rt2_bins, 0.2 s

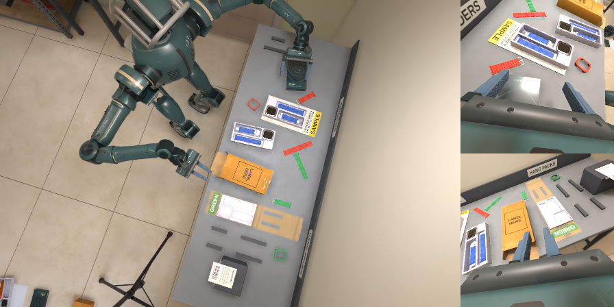R 516 -330 156, 83 11 -55, 14 -99 1, 26. L 551 304 94, 37 -64 -67, -87 -50 1, 110. Base. Camera 662 -358 1243, -11 15 -98, 80 60 0

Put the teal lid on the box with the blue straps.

0 128 128 128 128 128 128 196 120 162 120 124 128 133 0 128 128 128
